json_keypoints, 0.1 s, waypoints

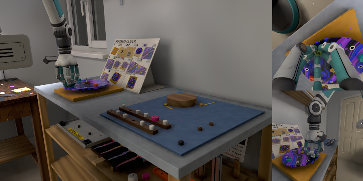R 435 392 66, 0 0 -100, 100 3 0, 19, tips 0 -16 146, 16 -6 146, 11 15 146, -11 14 146, -15 -5 147. Base. Camera 19 -708 295, 59 77 -24, 79 -61 -4
{"arm": {"points": [434.7, 392.5, 186.0, 415.1, 391.7, 66.0, 454.0, 392.6, 66.0], "thumb": [0.0, -15.7, 146.3], "index": [16.1, -5.7, 146.4], "middle": [10.7, 15.2, 146.4], "ring": [-11.0, 14.3, 146.3], "little": [-15.3, -5.2, 146.7]}, "base": [0.0, 0.0, 0.000]}

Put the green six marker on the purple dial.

{"arm": {"points": [435.0, 392.5, 185.5, 415.9, 391.8, 65.6, 453.5, 392.7, 65.5], "thumb": [0.0, -15.8, 145.5], "index": [17.2, -5.7, 146.4], "middle": [10.7, 16.2, 146.4], "ring": [-11.0, 15.3, 146.2], "little": [-15.4, -5.2, 147.6]}, "base": [0.7, 0.4, 0.000]}
